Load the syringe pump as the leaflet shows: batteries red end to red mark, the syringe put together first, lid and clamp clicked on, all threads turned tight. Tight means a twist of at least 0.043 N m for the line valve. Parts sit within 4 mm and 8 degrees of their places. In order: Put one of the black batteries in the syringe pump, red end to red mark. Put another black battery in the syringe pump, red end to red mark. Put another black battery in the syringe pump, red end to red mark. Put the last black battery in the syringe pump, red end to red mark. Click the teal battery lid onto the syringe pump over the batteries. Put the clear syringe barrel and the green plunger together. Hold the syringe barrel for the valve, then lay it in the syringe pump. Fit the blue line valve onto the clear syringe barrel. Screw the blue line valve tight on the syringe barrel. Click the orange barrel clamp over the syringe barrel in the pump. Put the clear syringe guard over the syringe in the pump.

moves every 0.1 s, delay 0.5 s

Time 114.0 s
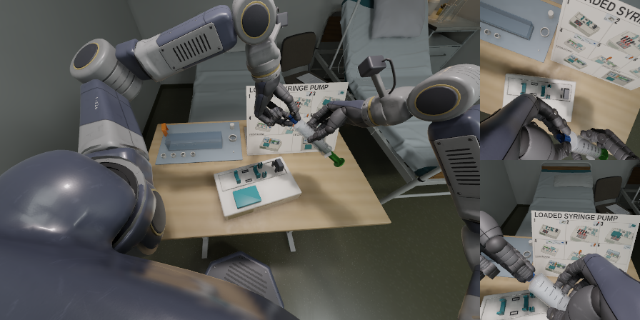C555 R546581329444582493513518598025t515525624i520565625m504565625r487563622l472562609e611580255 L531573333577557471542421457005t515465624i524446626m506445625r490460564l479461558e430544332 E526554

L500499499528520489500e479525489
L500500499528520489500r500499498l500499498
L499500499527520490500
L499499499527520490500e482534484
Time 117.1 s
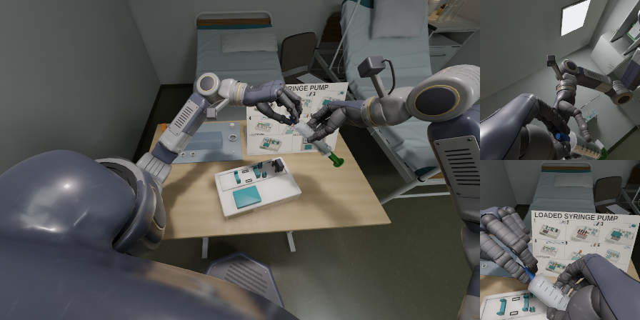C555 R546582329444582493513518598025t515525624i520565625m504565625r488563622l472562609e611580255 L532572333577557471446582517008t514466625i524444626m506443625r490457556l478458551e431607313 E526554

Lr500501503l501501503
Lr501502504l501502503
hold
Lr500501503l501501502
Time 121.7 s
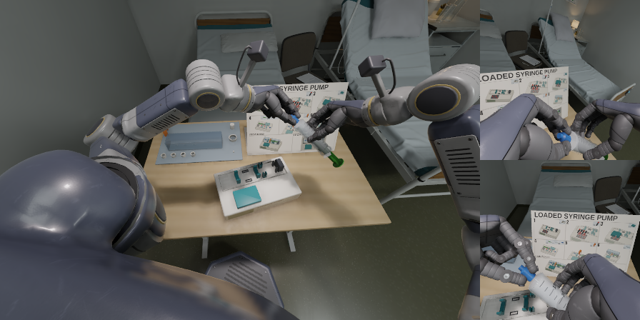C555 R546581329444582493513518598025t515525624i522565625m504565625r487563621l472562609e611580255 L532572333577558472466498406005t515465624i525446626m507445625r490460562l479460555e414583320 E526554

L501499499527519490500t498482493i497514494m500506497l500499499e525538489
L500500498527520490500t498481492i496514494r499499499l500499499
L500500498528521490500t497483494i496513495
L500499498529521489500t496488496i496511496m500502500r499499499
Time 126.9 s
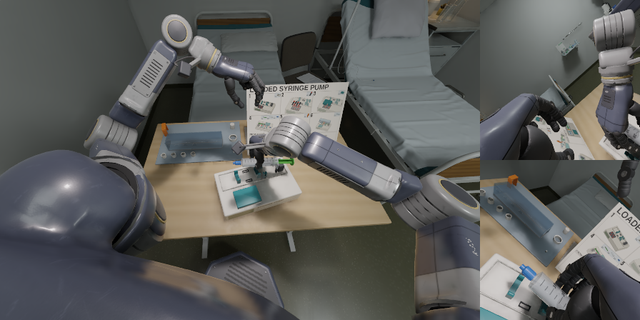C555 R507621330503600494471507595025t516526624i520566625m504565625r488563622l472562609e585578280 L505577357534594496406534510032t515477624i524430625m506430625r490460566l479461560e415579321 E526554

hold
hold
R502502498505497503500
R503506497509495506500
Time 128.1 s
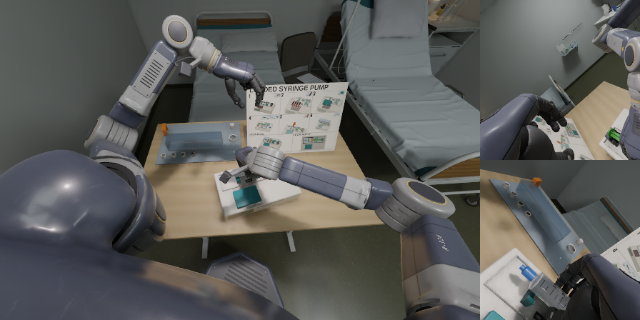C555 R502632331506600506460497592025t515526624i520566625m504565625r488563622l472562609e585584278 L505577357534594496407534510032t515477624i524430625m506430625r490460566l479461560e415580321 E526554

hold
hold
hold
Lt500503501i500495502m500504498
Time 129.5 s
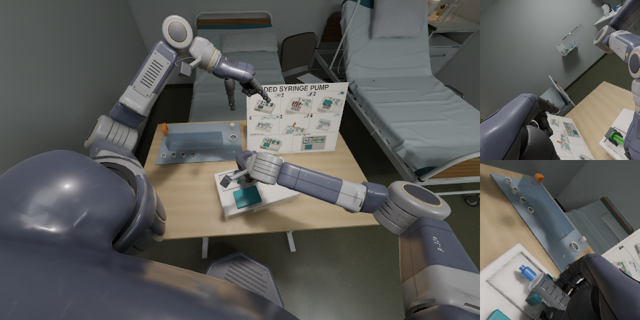C555 R502636331506600506460497592025t515526624i520566625m504565625r488563622l472562609e585586277 L505577357534594496407534510069t515511623i516397625m506457579r490460566l479461560e415580321 E526554

Rt500499500i500501500m500501500r500501500 L481511507498489501500t500489501i500512500
Rt500498500i500502500m500502500r500502500l500502500 L468518513498483503500t500493501i500506500
Rt500498500i500503500m500503500r500503500l500504500 L459523517497477503500t500492501i500503501m500500499r500500499l500500499e475512472
Rt500497500i500504500m500504500r500504500l500505500 L455525519496474503500t500496500i500501500r500501500l501500500e474510469
Rt500491500i500509500m500510500r500513500l500514500 L454526519496474504500t500495500i500507500r500500499e479510470
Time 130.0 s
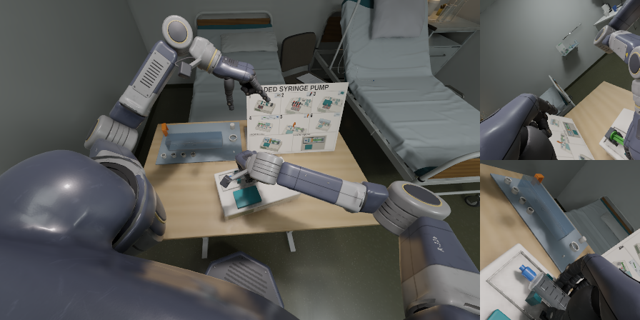C555 R502636331506600506460497592025t515525624i520566625m504565625r488563622l472562609e585586277 L504577357534594497406534509067t515509624i515399625m506456575r490460566l479461560e414580320 E526554

R501490499t500493500l500514500 L454526519496474504500t501490500i501513499m500500497r500500497l500500498e484510473
R502479499t500496500 L454526520496474504500t500501499i500498499m500500501r500500501l500500501e486509474
R510471497500499501500i501502500 L454526520496474504500t500503499l500500501e489507477
R521468495501498501500 L454526520496474504500m500500502r500500502e491505480
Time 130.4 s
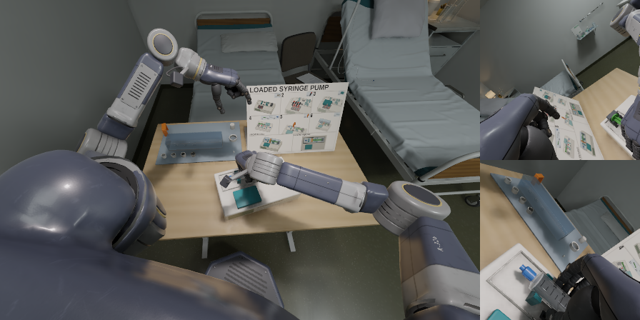C555 R502636331506600506460497592030t515523624i520569626m504568625r487566622l472565609e585586277 L489586364531595502407531480050t515497625i515409626m506456574r490460566l479461559e404585309 E526554

R536468492502496502500 L454526520496474504500i500498500e493504484
R550469488503494504500 L454526520496474504500e495503488
R556470487504494505500 L455526520496474504500e497503491
R556471487504494504500 L455526520496474504500e499502495
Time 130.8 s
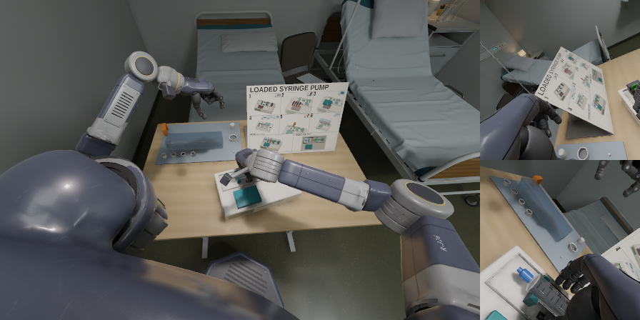C555 R503630331505600506460496591046t515516624i520577626m504577625r487578622l472579609e587582278 L469598373524597506421524444042t515493625i515415625m506456573r490460565l479461559e398590297 E526554

R555471488503494504500 L454526521496474504500e500500499
R555471488503494504500 L453526521496474504500e501499503
R555471488504494504500 L453526522496474504500e503499507
R556471488504493504500 L454526521496474505500e505499511
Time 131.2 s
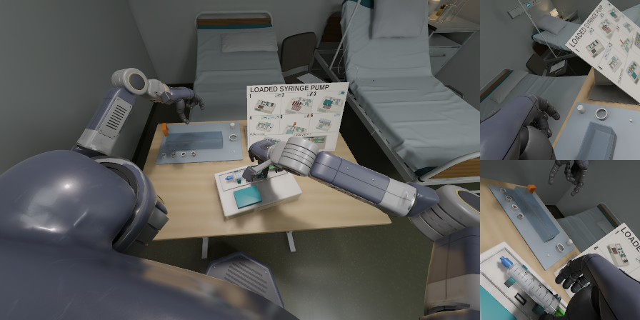C555 R520617327500599510454491588047t515516624i521577626m504577625r487578622l472580609e606578263 L448610383516598507448515416048t515496624i515410625m506456574r490460566l479461560e396591291 E526554

R557471488503493504500 L456525521497475505500e506497515
R556471488503494504500 L458524520497476504500e508497518
R555471488503494504500 L467519516497481503500e508496517
R555472488503493504500 L478512511498487502500
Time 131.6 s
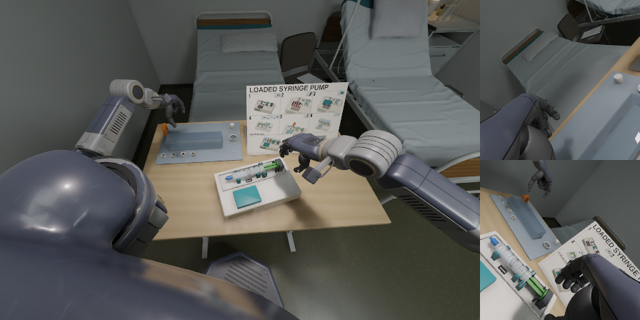C555 R544604323493599516447483583047t515516624i521578626m504577625r487578622l472580609e620575240 L427622392509599505484507402048t515496624i515411625m506456574r490460566l479461560e396591291 E526554

R553473488503493504500 L489505505500493502500
R550474488503494503500 L497501501
R540479490503495502500
R527486493502497502500 L501498499500500500500
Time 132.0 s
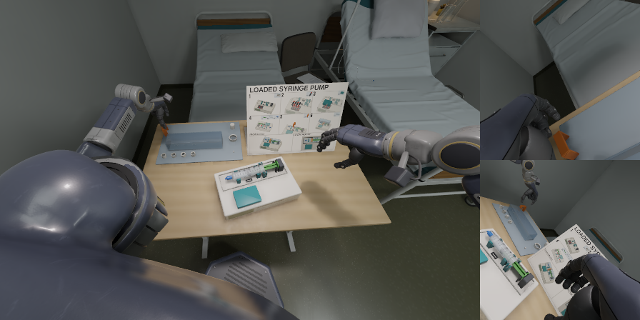C554 R568591319485597521441475577047t515516624i521578626m504577625r487578622l472580609e623577223 L407633401502600501520501402048t515496624i515411625m506456574r490460566l479461560e399590298 E526554

R513493497
R504497499
hold
hold
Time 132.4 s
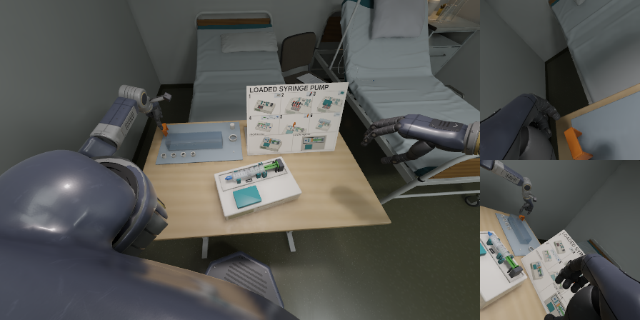C554 R591579314477594524435467569047t515516624i521578626m504577625r487578622l472580609e623578219 L402636403500600500529500404048t515496624i515411625m506456574r490460566l479461560e399590300 E526554

hold
hold
hold
hold
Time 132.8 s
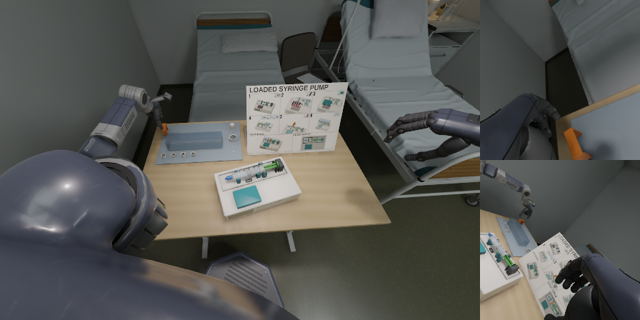C555 R595577313476594525435466568047t515516624i521578626m504577625r487578622l472580609e623577219 L402636403500600500529500404048t515496624i515411625m506456574r490460566l479461560e399590300 E526554

hold
L500510499t500494500i500506500
R500500498 L500521499
L500523498t500494500i500506500
L499518498t500495500i500505500
L500510499t500495500i500505500
L500503499i500505500
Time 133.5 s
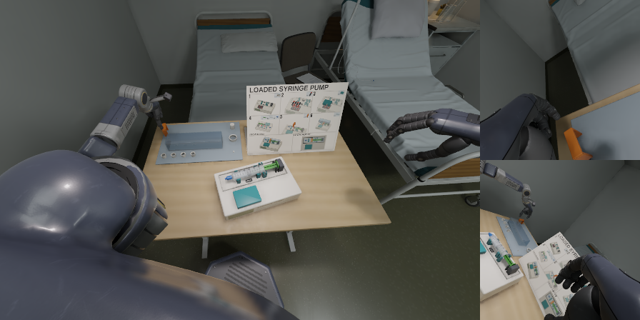C554 R595577313476594524435466568047t515516624i521578626m504577625r487578622l472580609e623577219 L402637404500600500529500404046t515495624i515412625m506456574r490460566l479461560e400591300 E526554

Lt500496500i500505500
Lt500497500i500505500
Lt500496500i500505500
Lt500494500i500506500
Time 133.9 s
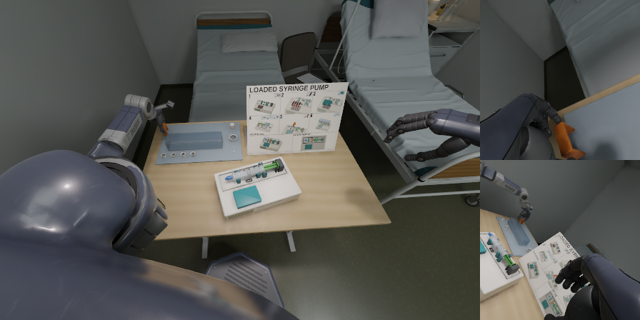C555 R595577313476594524435466568047t515516624i521578626m504577625r487578622l472580609e623577219 L402646403500600500529500404035t515488624i515420625m506456574r490460566l479461560e402594299 E526554

Lt501479496i502520495m500500497r500500498l500500498
Lt503465490i504533489r500500497
Lt503462488i505537486m500500497r500500497l501500497
Lt504460486i507538485m500500497r500500497
Lm500500497r500500497l501499497
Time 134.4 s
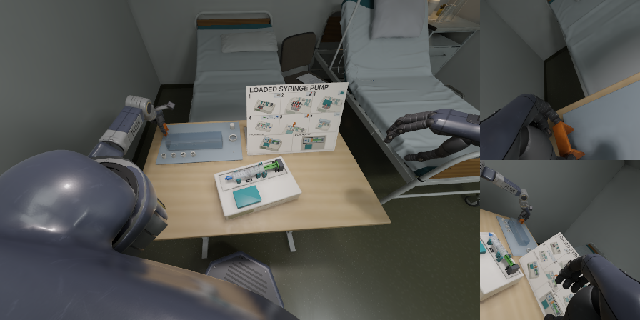C555 R595577313476594524435466568047t515516624i521578626m504577625r487578622l472580609e623577219 L402646403500600500529500404029t515484624i515425626m506456574r490460566l479461560e402594299 E526554

L500497499i504539485m500500497r500500497
L501488498m500500497r500500497l500500498
L502477497500502500500m500500497r500500497l500500498e494490501
L510467491500510500500e489487496
L520462484500518500500m500500497r499499498l500499498
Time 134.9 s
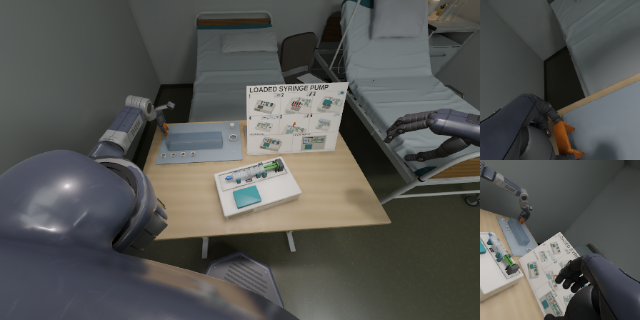C555 R595577313476594524435466568047t515516624i521578626m504577625r487578622l472580609e623577219 L402646403500600500529500404026t515482624i514426625m506456569r490460562l479460556e402594299 E526554

L527460480500523500500
L530461478499526500500
L531464477499527500500t504461487m500499499r500499499l500499499
L531467477500527499500e493489496
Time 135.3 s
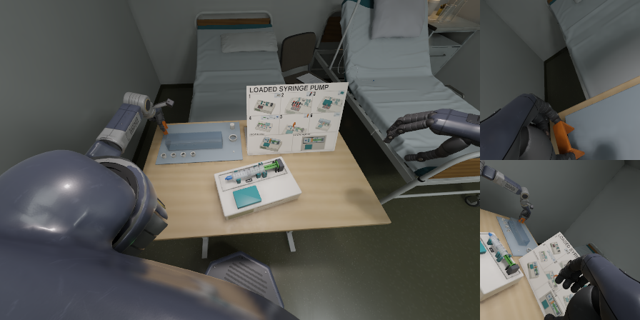C555 R595577313476594524435466568047t515516624i521578626m504577625r487578622l472580609e623577219 L404637402500600500523500403026t515481624i516425625m506456566r491460558l479460553e399591298 E526554

L531473478500528499500e495492497
L528481479500526499500r500498499e498495500
L518490486500516499500
hold
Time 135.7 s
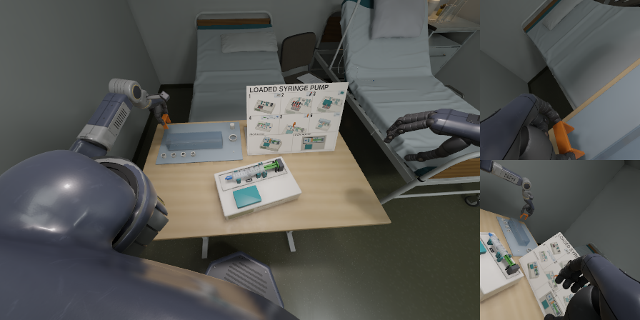C554 R595577313476594524435466568047t515516624i521578626m504577625r487578622l472580609e623577219 L415623395499600500491500400026t515481624i516426625m506456564r490459557l479459552e395587294 E526554

L501499498
hold
L502499498500502500500
L513497490500512500500
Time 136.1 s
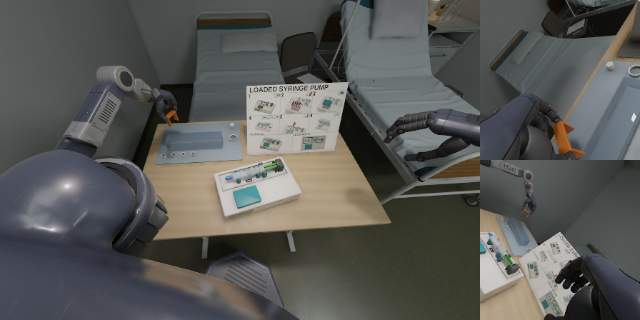C554 R595577313476594524435466568047t515516624i521578626m504577625r487578622l472580609e623577219 L427613386500600500455500411026t515482624i516426625m506455563r490458556l478458551e393585292 E526554

L525496482500522500500
L531496478500526500500
L531496477500527500500e502499506
L530496477500527500500
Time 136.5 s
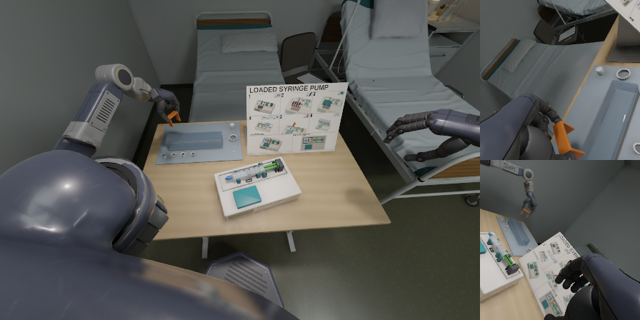C555 R595577313476594524435466568047t515516624i521578626m504577625r487578622l472580609e623577219 L428613385500600500453500412026t515482624i516426625m506455563r490457556l478458551e393585292 E526554

L530497477500526500500
L531497477499526500500
L530497478499527500500
L530496478500527499500e508497515
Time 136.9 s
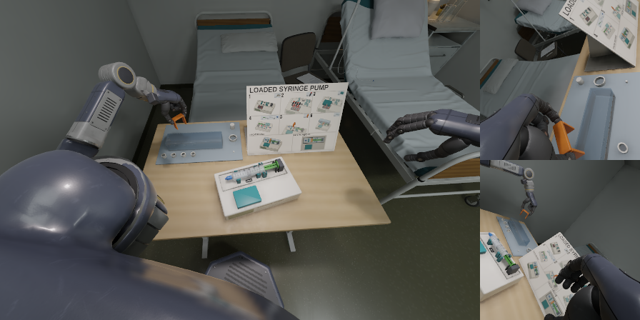C554 R595577313476594524435466568047t515516624i521578626m504577625r487578622l472580609e623577219 L439611378500600500427500431026t515482624i516426625m506455563r490457556l478458551e394586294 E526554

L530496477500527499500e508495516
L530497477500527500500e510495518
L530497477500526500500
L530497477499526500500
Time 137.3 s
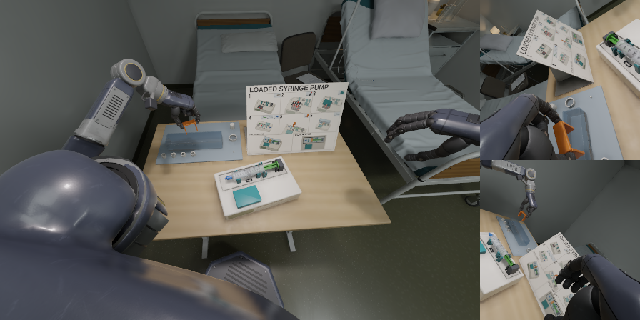C554 R595577313476594524435466568047t515516624i521578626m504577625r487578622l472580609e623577219 L452610369500600500406500466026t515482624i516426625m506455563r490457556l478458551e397586299 E526554

L530497477499527500500
L530498478500527500500e518495522
L530499478500526500500e520493523
L530503477500526500500e523497522
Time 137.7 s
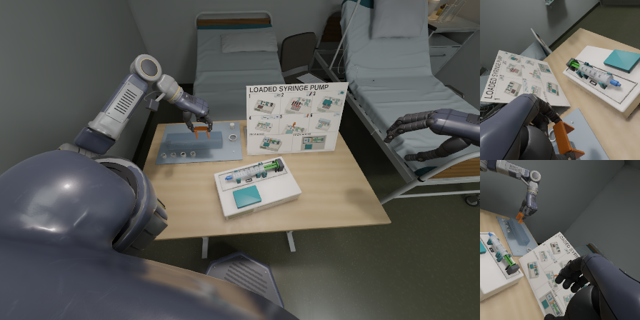C554 R595577313476594524435466568047t515516624i521578626m504577625r487578622l472580609e623577219 L465609359500600500400500506026t515482624i516426625m506455563r490457556l478458551e401584305 E526554

L530508477500527499500e526501521
L530512477499527499500e528502520
L530516478500526500500e530501519
L530518478500526500500t505461486e529494519
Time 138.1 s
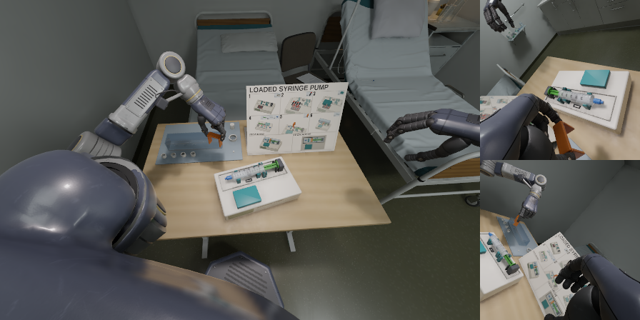C555 R595577313476594524435466568047t515516624i521578626m504577625r487578622l472580609e623577219 L480608349500600500413500549026t515482624i516426625m506455563r490457556l478458551e408582315 E526554

L529518478500525500500e530491519
L523515482500521500500e527496514
L516510487500515499500e522501509
L508505492500508499500
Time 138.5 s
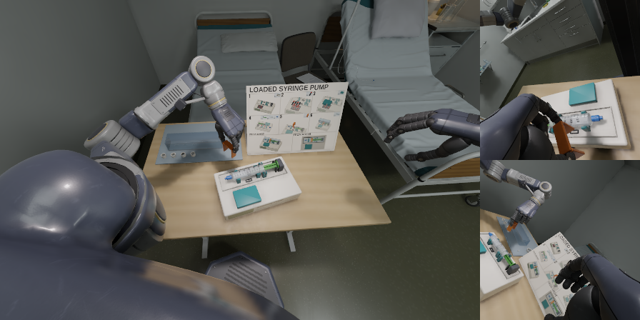C555 R595577313476594524435466568047t515516624i521578626m504577625r487578622l472580609e623577219 L493613339500600500440500580026t515482624i516426625m506455563r490457556l478458551e419583323 E526554

hold
hold
hold
hold
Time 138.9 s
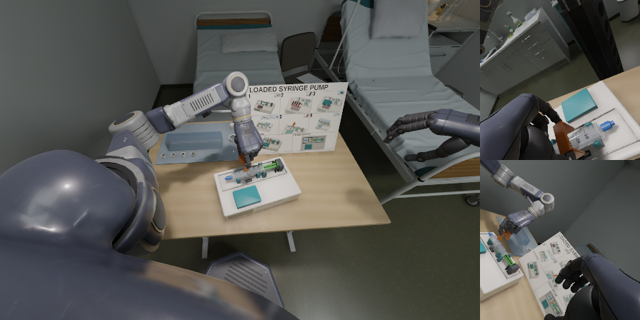C555 R595577313476594524435466568047t515516624i521578626m504577625r487578622l472580609e623577219 L503620332500600500466500594026t516482624i516426625m506455563r490457556l478458551e430581329 E526554

hold
L499500500
hold
hold
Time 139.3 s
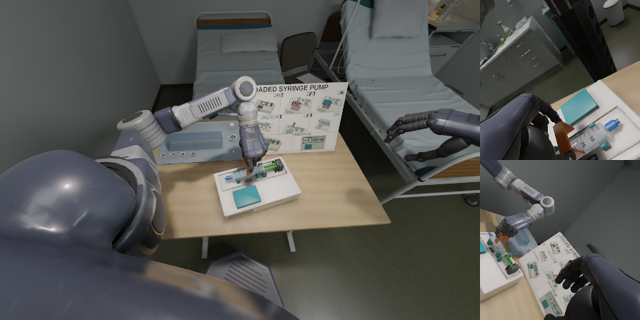C554 R595577313476594524435466568047t515516624i521578626m504577625r487578622l472580609e623577219 L505620331500600500470500595026t516482624i516426625m506455563r490457556l478458551e431581330 E526554

hold
L499507500
L499515500
L499518500
L499518500501500500500
L500517500
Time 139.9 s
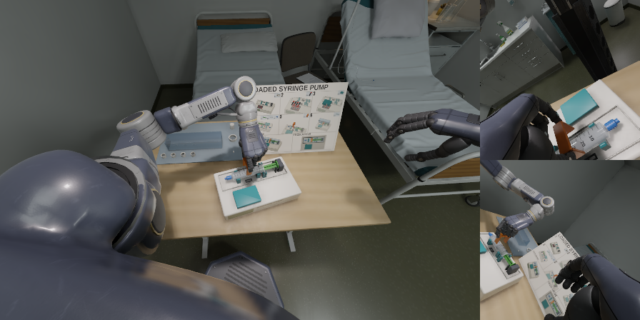C554 R595577313476594524435466568047t515516624i521578626m504577625r487578622l472580609e623577219 L505621331500600500470500595026t516482624i516426625m506455563r490457556l478458551e431581330 E526554

L500515499
L499512499e500503499
L499510499e500502499
L499509500e501502499
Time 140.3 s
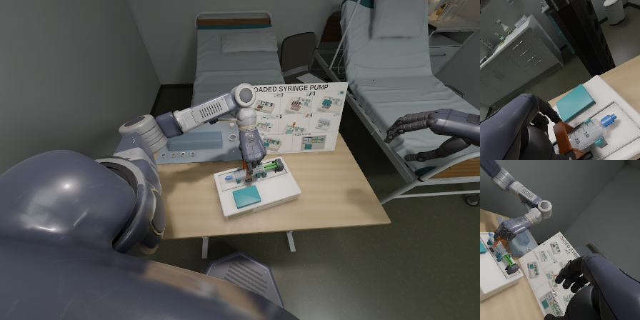C555 R595577313476594524435466568047t515516624i521578626m504577625r487578622l472580609e623577219 L504628332500600500470500595026t516482624i516426625m506455563r490457556l478458551e431585328 E526554

L499512500
L499516500500500500500t503461487
L499518500
L498517500
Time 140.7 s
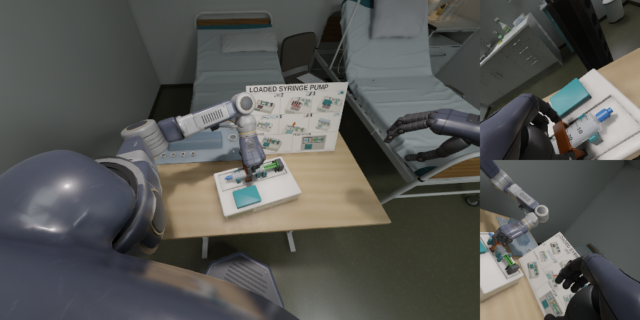C554 R595577313476594525435466568047t515516624i521578626m504577625r487578622l472580609e623577219 L505633332501600500470500595026t516482624i516426625m506455563r490457556l478458551e431587328 E526554

L498515500
hold
L499513500
L499508500
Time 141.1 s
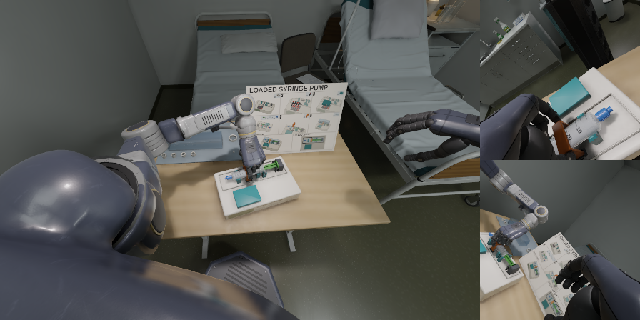C554 R595577314476594525435466568047t515516624i521578626m504577625r487578622l472580609e623577220 L505635333501600501470500595026t516482624i516426625m506455563r490457556l478458551e431588328 E526554

L499502500
L499497500
L499493500
L499493499
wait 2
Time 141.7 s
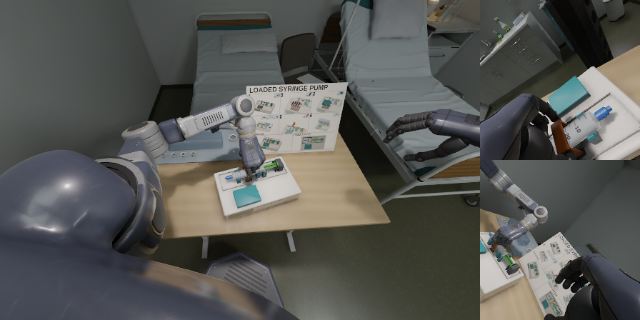C554 R595577314476594525435466568047t515516624i521578626m504577625r487578622l472580609e623577220 L505634332501600501470500595026t516482624i516426625m506455563r490457556l478458551e432588328 E526554

L499494499
hold
hold
L499494499t501480496i502522495
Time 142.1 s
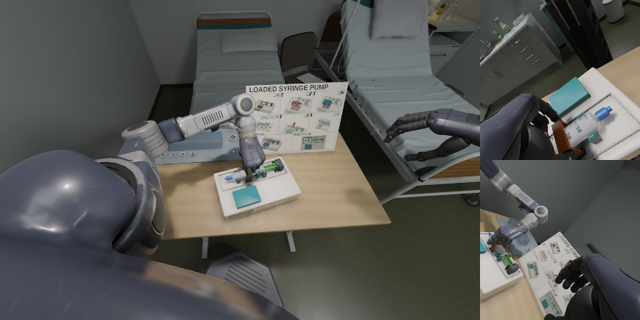C555 R595577313476594524435466568047t515516624i521578626m504577625r487578622l472580609e623577219 L505633331501600500470500595026t516481624i516425626m506455563r490457556l478458551e431588327 E526554

Lt500501500i500501500
L499494499t500501500i500499500
Lt500502500i500498500
Lt500503500i500497500
Lt500508499i500493499m500501503r500501502l500501501
Lt500510499i500491499m500500506r500503503l500500503
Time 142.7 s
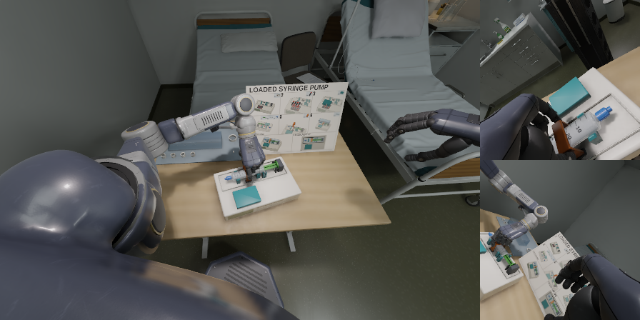C555 R595577313476594524435466568047t515516624i521578626m504577625r487578622l472580609e623577218 L505633331501600500470500595027t516482625i516425626m506455563r490457556l478458551e431588327 E526554

Lt499506500i499495500m500500506r500502506l500502505
Lm500500506r500501504l500501503
Lt499499500m500501505l501502504
Lt500499500m500501504r500500502
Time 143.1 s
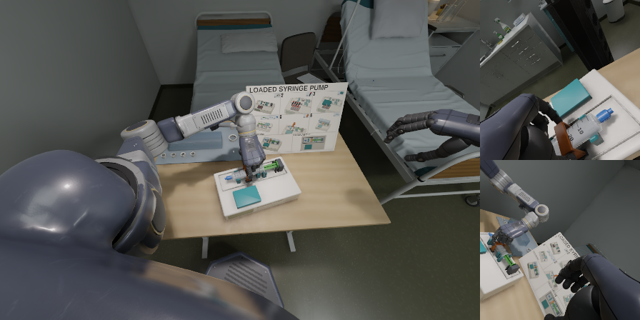C554 R595577313476594525435466568047t515516624i521578626m504577625r487578622l472580609e623577219 L505632332501600500470500595032t516485625i516421626m506455563r490457556l478458551e431587327 E526554

Lt500499500l501501503
Lr500500502
Lr500500502
L499496499r500500502
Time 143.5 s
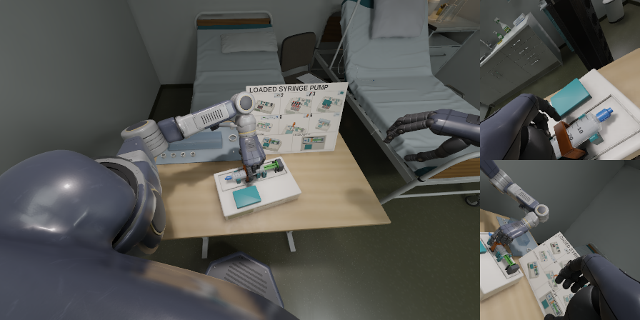C555 R595577313476594524435466568047t515516624i521578626m504577625r487578622l472580609e623577219 L505632332501600500470500595043t515493624i515414626m506456571r490460561l478460556e431587327 E526554

L499488499r500500502e500492504
L500479499
L500474499
L499475499
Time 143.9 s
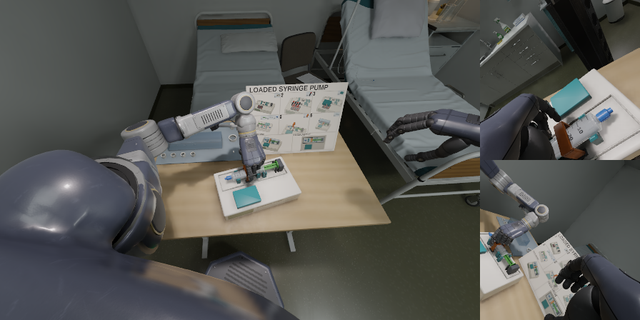C555 R595577313476594524435466568047t515516624i521578626m504577625r487578622l472580609e623577219 L505632332501600500470500595041t515492624i515415626m506457574r490460564l479461559e431587327 E526554

L499481499
L499488499
hold
hold
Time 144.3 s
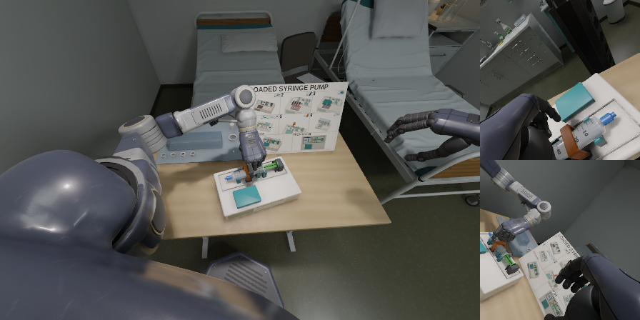C555 R595577313476594524435466568047t515516624i521578626m504577625r487578622l472580609e623577219 L505623332501600501470500595041t515492624i515415626m506457574r490460566l479461559e431583329 E526554

hold
Li500499500m500500501
Lt500505501i502494501m499499512
Lt500512500i505487500m499486534
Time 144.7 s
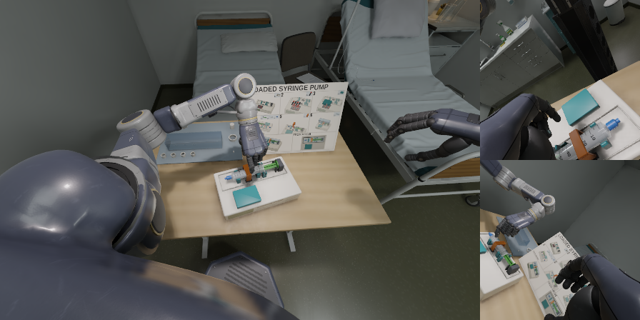C554 R595577313476594524435466568047t515516624i521578626m504577625r487578622l472580609e623577219 L505618332501600501470500595041t515492624i515415626m506457574r490460566l479461559e431581330 E526554

Lt500517499i506485499m499456547
Lt500515498i507487498m501443536
Lm501453515
Lm501476501
hold
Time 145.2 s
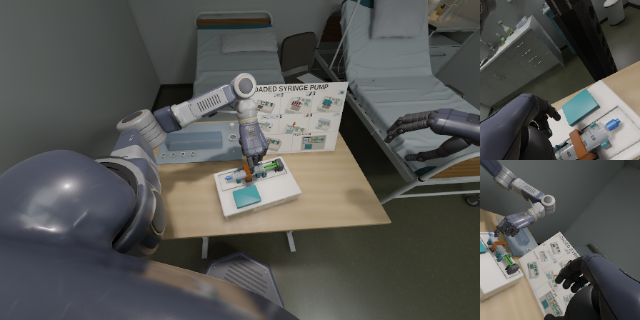C554 R595577313476594524435466568047t515516624i521578626m504577625r487578622l472580609e623577219 L505618332501600500470500595051t515497625i517408626m505455590r490460566l479461559e431581330 E526554

hold
L494501504500492500500t500496501i500504501m500505500
L487503509500483500500e479503490
L482504513500478499500t500493501i500506500m500506500e473504486
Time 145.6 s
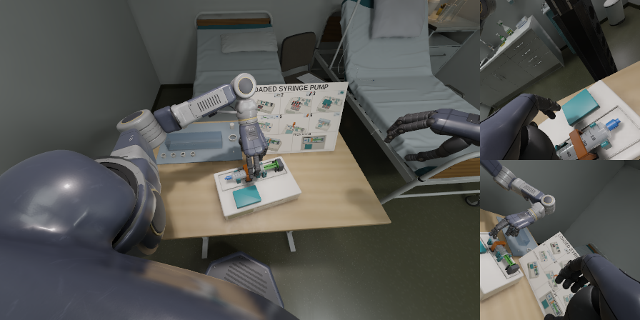C555 R595577313476594524435466568047t515516624i521578626m504577625r487578622l472580609e623577219 L505618332501600500470500595096t515512623i524395624m506397626r490460566l479461559e431581330 E526554

L480504515500475499500t500493502i500503501m500502501e473507483
L479505516500473500500t501480503i499509502m500508501r500500498l500499499e474509481
L480505516500473500500t500493501i500504501m500504500r500500499l500499500e475508480
L480505516500473500500t501482501i499510501m500510500r500500498l500499498e477507480
